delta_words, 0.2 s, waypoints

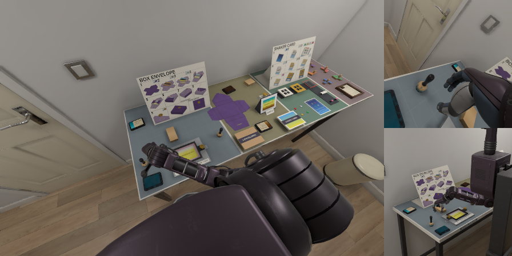R -201 606 224, -5 100 4, -72 -6 69, 33, tips 13 17 104, 20 62 105, 5 62 105, -8 33 55, -18 33 50. Base. Head -29 57. Camera 711, 0 84 54, 100 0 0

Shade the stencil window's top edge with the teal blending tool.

R left 56 down 3 near 8 tipaway 1 ccw 16 tipleft 2 close 1t499500500i499499500m500500500r500501499l500500500 B500500500 E499498
